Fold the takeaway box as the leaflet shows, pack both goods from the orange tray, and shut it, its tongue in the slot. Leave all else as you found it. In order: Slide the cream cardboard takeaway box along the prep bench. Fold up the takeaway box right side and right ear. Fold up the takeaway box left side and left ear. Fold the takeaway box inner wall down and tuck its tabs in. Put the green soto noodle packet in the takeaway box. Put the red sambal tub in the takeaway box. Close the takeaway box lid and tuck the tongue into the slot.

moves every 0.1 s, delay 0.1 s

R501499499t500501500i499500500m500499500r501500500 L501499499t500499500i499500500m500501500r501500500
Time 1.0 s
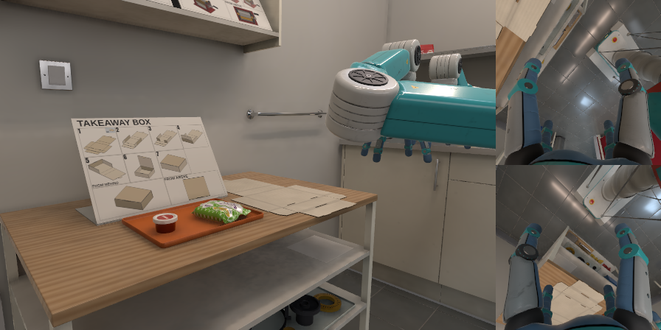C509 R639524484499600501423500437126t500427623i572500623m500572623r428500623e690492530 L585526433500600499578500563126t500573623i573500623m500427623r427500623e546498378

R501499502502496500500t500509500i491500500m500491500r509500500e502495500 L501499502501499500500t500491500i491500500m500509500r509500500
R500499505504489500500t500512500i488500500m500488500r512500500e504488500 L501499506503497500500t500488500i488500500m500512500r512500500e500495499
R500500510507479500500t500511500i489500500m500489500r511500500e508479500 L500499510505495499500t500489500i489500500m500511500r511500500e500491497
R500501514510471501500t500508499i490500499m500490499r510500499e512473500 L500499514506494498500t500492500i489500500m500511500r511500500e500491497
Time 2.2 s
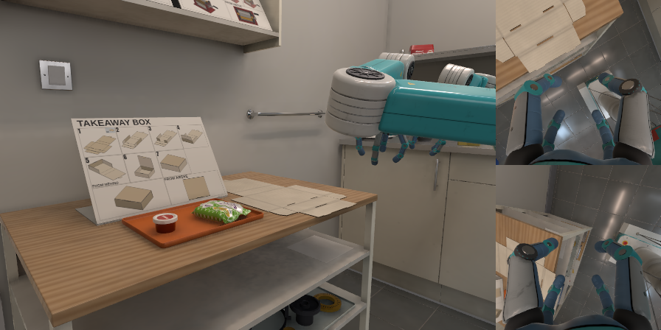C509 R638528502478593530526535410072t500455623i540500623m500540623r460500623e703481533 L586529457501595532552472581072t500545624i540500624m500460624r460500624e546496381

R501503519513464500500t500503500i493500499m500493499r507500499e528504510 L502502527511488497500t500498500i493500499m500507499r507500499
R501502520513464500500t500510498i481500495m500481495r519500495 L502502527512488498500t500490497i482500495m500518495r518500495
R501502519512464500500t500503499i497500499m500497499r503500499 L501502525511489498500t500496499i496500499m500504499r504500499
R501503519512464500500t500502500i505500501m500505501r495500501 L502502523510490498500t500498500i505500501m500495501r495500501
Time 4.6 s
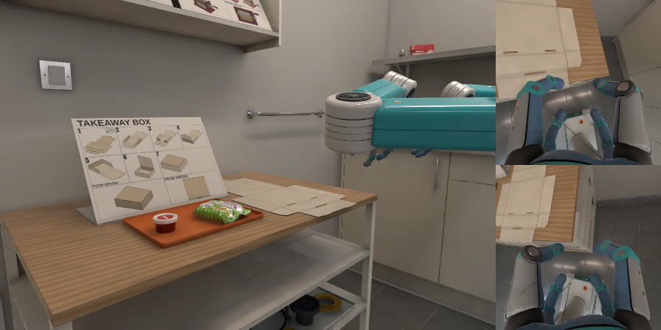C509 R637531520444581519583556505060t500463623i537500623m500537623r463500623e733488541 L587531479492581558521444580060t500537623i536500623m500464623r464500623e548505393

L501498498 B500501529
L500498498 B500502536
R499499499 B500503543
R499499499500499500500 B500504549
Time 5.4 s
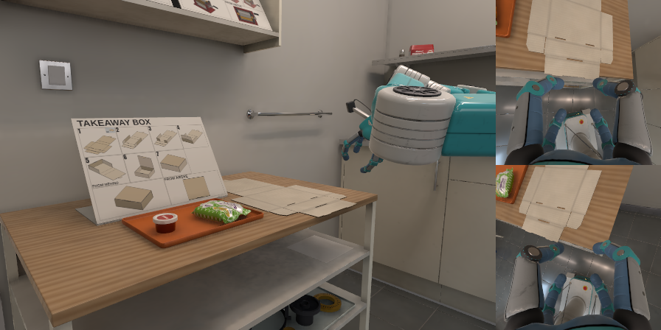C509 R614531507441581505579556525060t500463623i537500623m500537623r463500623e701488550 L575531455478581555501444583060t500537623i536500623m500464623r464500623e557505361

B501514573
R500498499 L501498499 B501517576
B502520577
B503522580
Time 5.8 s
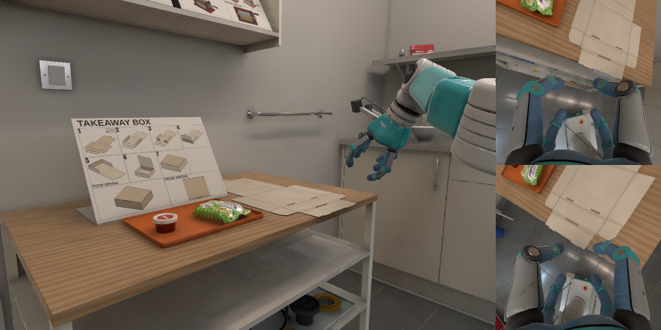C509 R595531491442581492571556542060t500463623i537500623m500537623r463500623e672488552 L569531431467581549483444581060t500537623i536500623m500464623r464500623e573505336

L500499499 B504525578
B504528574
B504531569
B504533564
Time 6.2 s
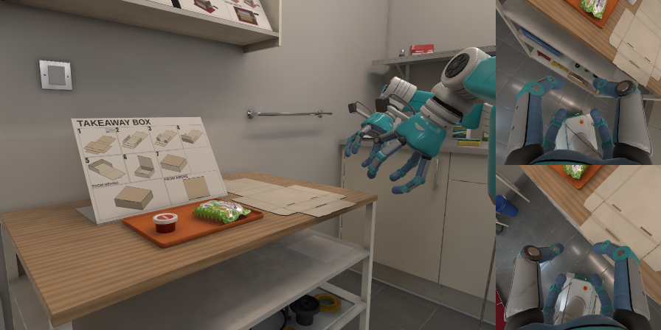C509 R576531463447581475556556561060t500463623i537500623m500537623r463500623e635488546 L568531399454581537460444573060t500537623i536500623m500464623r464500623e597505311

B504536563
B504539558
B503542548
L500498501 B503544541
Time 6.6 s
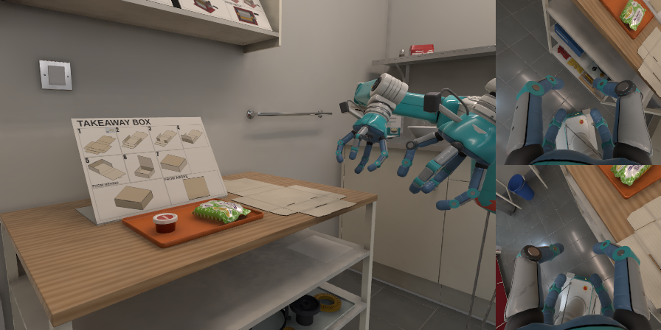C509 R567531441453581464542556572060t500463623i537500623m500537623r463500623e603488532 L573531376447581526446444562060t500537623i536500623m500464623r464500623e622505295

B502547538
B502549532
B501551525
B500552517
